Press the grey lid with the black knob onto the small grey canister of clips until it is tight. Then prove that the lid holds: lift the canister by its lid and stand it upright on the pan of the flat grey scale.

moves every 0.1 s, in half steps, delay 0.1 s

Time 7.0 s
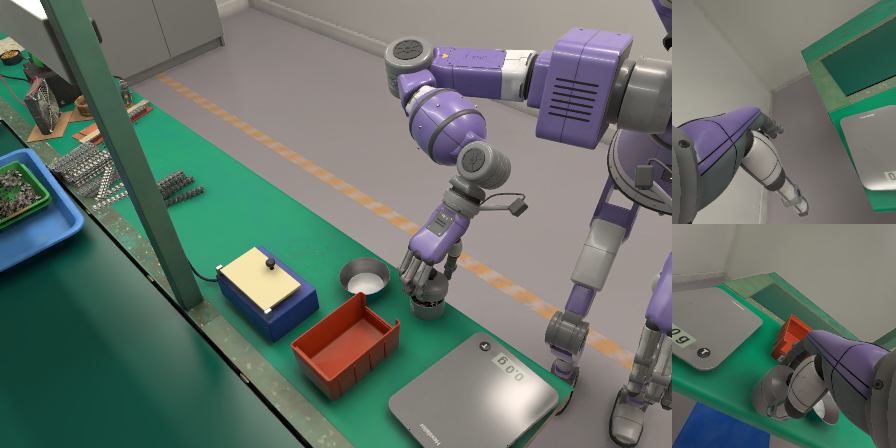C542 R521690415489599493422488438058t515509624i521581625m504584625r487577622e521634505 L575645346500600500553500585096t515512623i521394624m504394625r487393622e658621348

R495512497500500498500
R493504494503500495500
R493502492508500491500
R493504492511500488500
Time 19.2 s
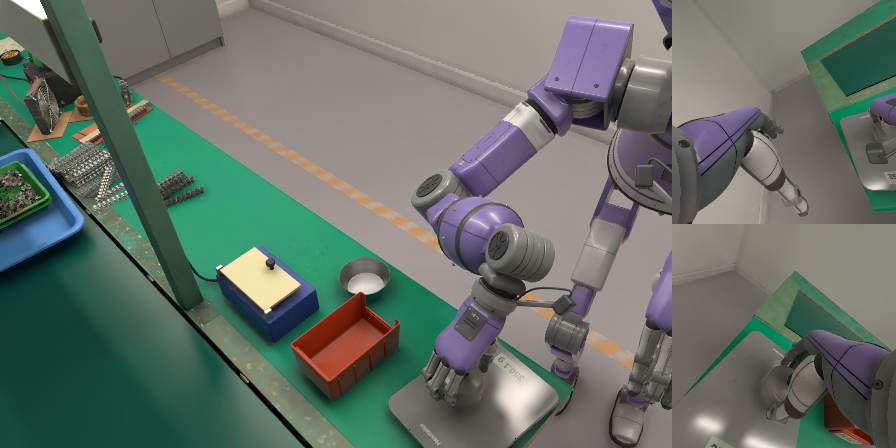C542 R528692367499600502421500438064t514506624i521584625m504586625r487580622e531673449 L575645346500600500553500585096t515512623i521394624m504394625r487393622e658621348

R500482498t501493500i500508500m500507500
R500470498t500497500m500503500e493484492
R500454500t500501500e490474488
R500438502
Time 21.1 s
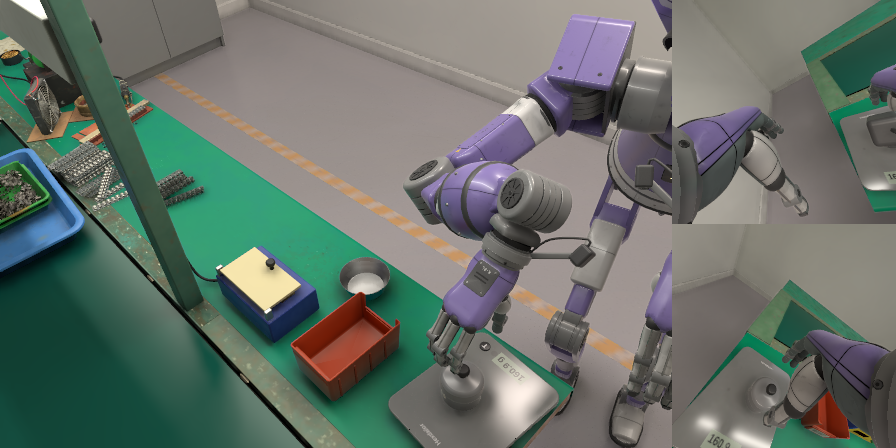C542 R530671369499600501421500438079t515500624i521593625m503594626r488594622e527661444 L575645346500600500553500585096t515512623i521394624m504394625r487393622e658621348

done
